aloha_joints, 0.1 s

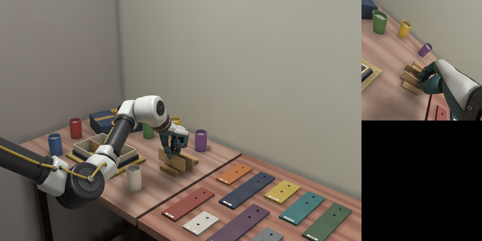R joints 29 45 85 28 -75 24, 542 -556 68, 0 0 -100, 88 -48 0, 0, tips 15 41 125, 24 55 125, 6 54 126, -10 40 62, -21 40 56. Torso joints 249. Base. Camera -662 -854 758, 89 20 -42, 22 -98 0
[0.514, 0.790, 1.486, 0.497, -1.313, 0.425, 0.00, 0.015, 0.041, 0.125, 0.024, 0.055, 0.125, 0.006, 0.054, 0.126, -0.010, 0.040, 0.062, -0.021, 0.040, 0.056, 0.249, 0.000, 0.000, 0.000]

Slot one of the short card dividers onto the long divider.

[0.575, 0.830, 1.546, 0.549, -1.419, 0.412, 0.00, 0.016, 0.054, 0.120, 0.023, 0.050, 0.124, 0.006, 0.047, 0.123, -0.010, 0.040, 0.060, -0.020, 0.039, 0.055, 0.249, 0.000, 0.000, 0.000]
